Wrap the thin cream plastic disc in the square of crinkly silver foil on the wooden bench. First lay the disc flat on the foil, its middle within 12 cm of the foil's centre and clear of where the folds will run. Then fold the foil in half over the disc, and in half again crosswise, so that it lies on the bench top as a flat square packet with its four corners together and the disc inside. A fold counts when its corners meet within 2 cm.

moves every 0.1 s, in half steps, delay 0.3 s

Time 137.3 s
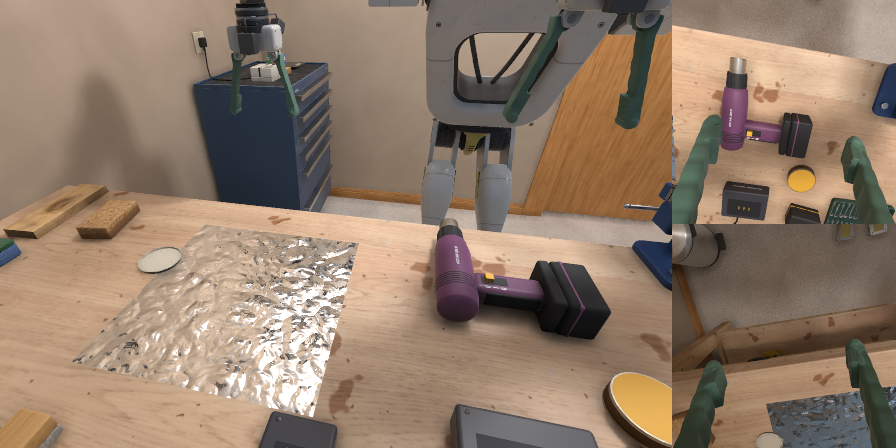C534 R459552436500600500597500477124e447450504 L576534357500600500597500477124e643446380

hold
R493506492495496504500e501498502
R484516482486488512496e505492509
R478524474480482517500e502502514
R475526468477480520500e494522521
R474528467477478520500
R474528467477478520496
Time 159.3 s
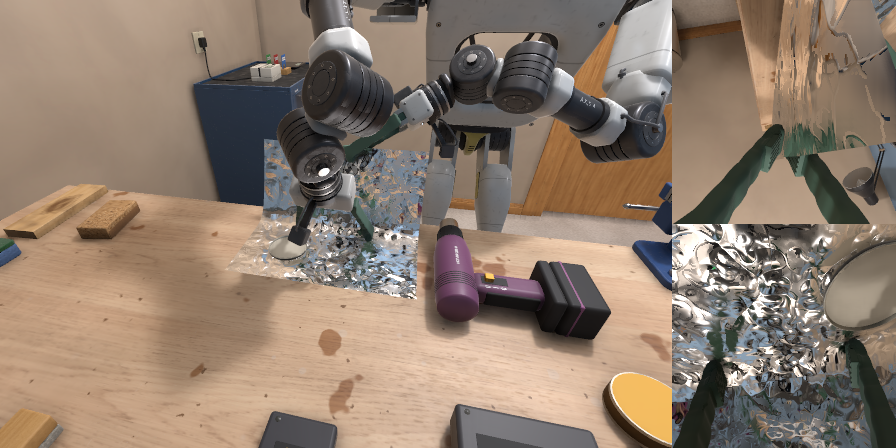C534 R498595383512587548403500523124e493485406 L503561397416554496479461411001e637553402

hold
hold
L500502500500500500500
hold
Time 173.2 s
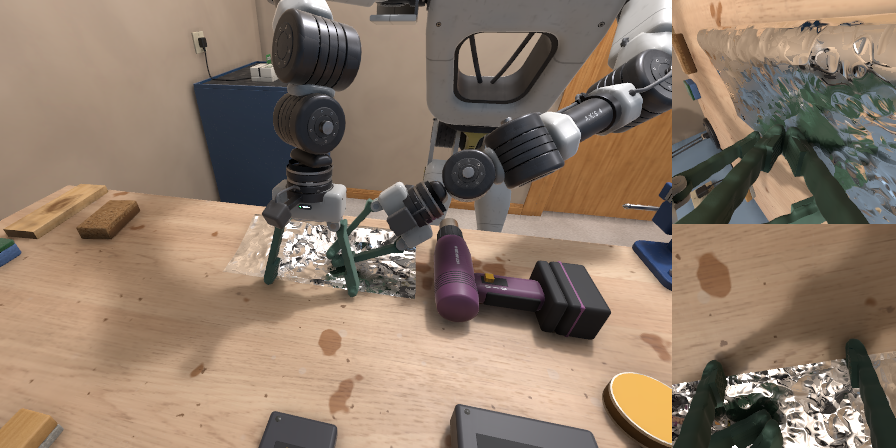C534 R488596345497599486402500522124e475482418 L496593359419559498555574461000e626533392

hold
hold
hold
R499484498
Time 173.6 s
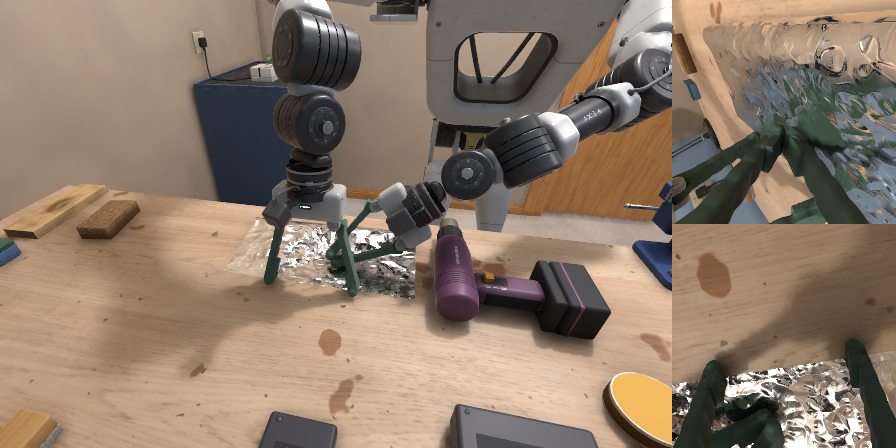C534 R488596345497599486402500522124e475482418 L496593359419559498555574461000e625532393

R492464499502500499500
R470450508504500499500
R447450524507500499500
R436452542509500498500
R440456557511500498500e463480540
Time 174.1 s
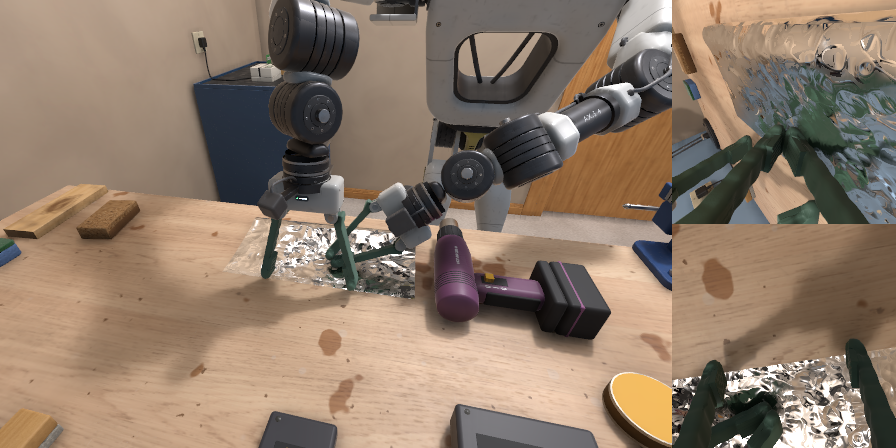C534 R486591345497599487402500522124e474480419 L495593359419559498555574461000e625532393

R469474577511500498500
R501492594509500498500
R521502598507500499500
R528506594509500498500
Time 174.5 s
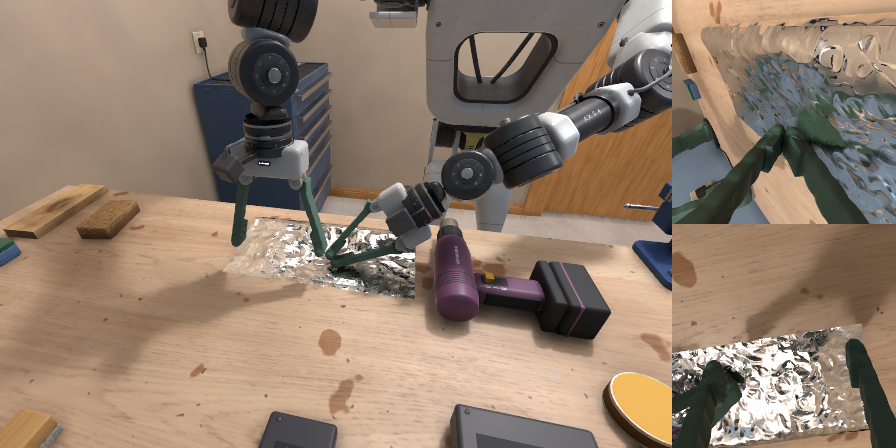C534 R474581355499600493402500522124e468474426 L495593359419559498555574461000e625533393

R544514576
R558520555504500499500
R568524533504500499500e508508485
R568526518e518508472 L502500499
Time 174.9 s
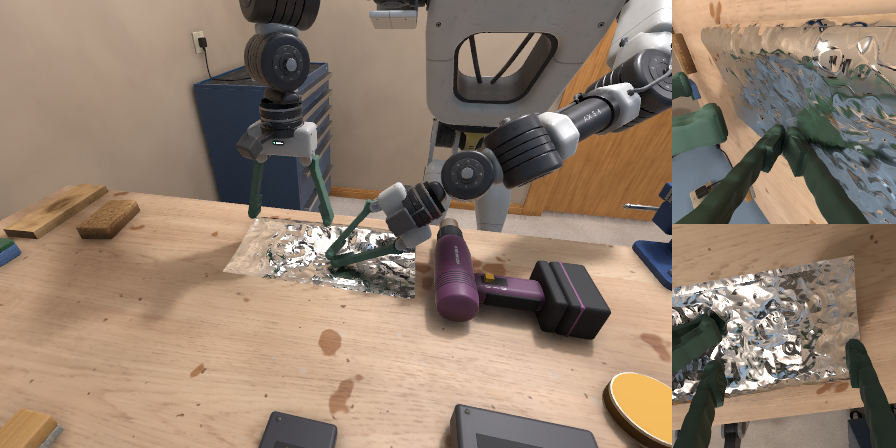C534 R479582375500600498402500522124e458473438 L496593359419559498555574461000e625533392

R555528508e516512476
R535532504e511516482
R517530501
R504530502
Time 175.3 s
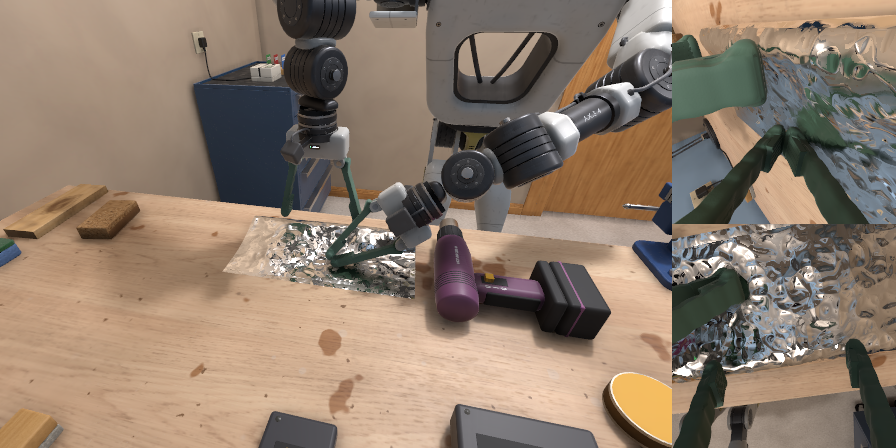C534 R493587382500600500402500522124e458475437 L496593359419559498555574461000e625532393

R499522498 L503488500e509494489
R499514498 L506476498e517494483
R500510497 L506478498
R499512498
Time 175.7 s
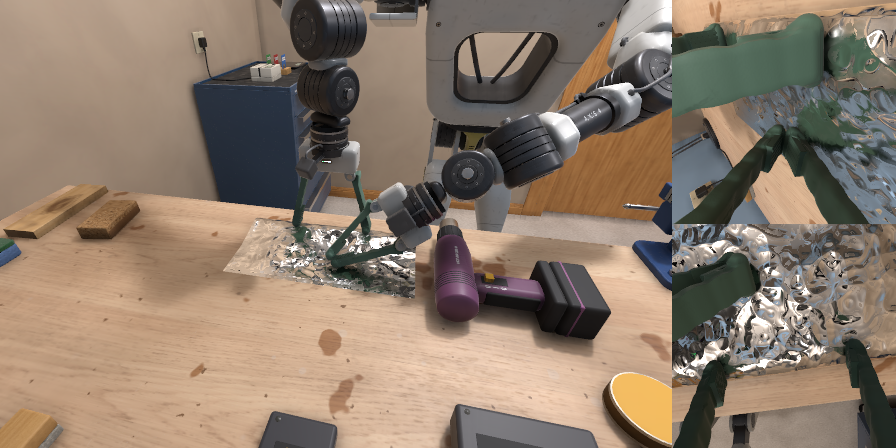C534 R496593382500600500402500522124e460479434 L496593359419559498555574461000e625532392

R499510498
R499510498
hold
R500504500
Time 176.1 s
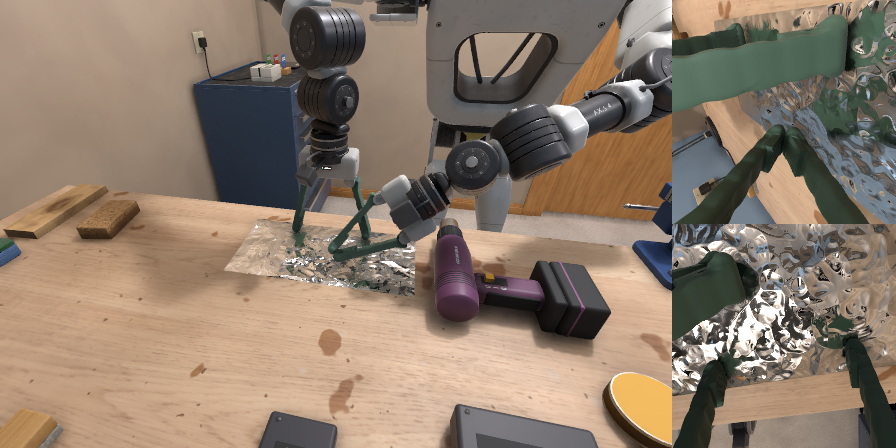C534 R496595382500600500402500522124e460480433 L497590358419559497555574461000e628532390

hold
hold
hold
hold
